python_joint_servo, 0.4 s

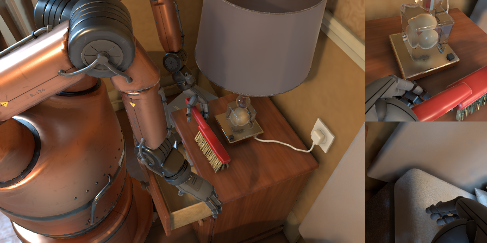R joints -42 67 -19 120 37 -32 -5, 428 27 731, 0 0 -100, 100 0 0, 81, tips 13 -10 103, 18 89 104, 3 90 105, -11 90 102. L joints 86 66 22 109 -75 -13 57, 291 362 606, 19 -74 -64, -66 -58 48, 46, tips 13 -10 104, 18 -69 106, 3 -69 105, -11 -69 102. Torso joints 67. Camera 552 -374 1550, -25 58 -77, 92 40 0
right.servo_j([-0.739, 1.173, -0.330, 2.092, 0.642, -0.561, -0.080])
right.gripper.move(0.081)
right.move_thumb(0.013, -0.010, 0.103)
right.move_index(0.018, 0.089, 0.104)
right.move_middle(0.003, 0.090, 0.105)
right.move_ring(-0.011, 0.090, 0.102)
left.servo_j([1.506, 1.160, 0.384, 1.897, -1.309, -0.219, 0.987])
left.gripper.move(0.046)
left.move_thumb(0.013, -0.010, 0.104)
left.move_index(0.018, -0.069, 0.106)
left.move_middle(0.003, -0.069, 0.105)
left.move_ring(-0.011, -0.069, 0.102)
torso.move(0.067)

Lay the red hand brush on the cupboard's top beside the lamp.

right.servo_j([-0.738, 1.174, -0.329, 2.091, 0.641, -0.564, -0.078])
left.servo_j([1.616, 1.035, 0.491, 1.988, -1.580, -0.141, 1.249])
left.gripper.move(0.058)
left.move_thumb(0.013, -0.003, 0.104)
left.move_index(0.018, -0.076, 0.106)
left.move_middle(0.003, -0.075, 0.105)
left.move_ring(-0.011, -0.076, 0.102)
torso.move(0.068)
